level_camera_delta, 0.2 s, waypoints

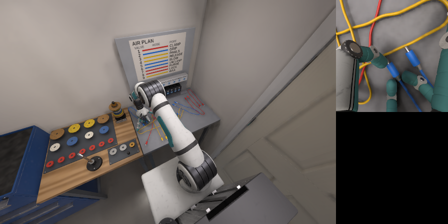R -181 810 564, 27 92 -29, -63 40 66, 33, tips 0 -25 132, 112 -37 130, 15 19 133, -15 19 132, -113 -37 129. Base. Camera 820, 0 77 64, 100 0 0

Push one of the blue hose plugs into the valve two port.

R500501500500500500485t500509500i500500499m494493500r505494500l500500500 B500500500
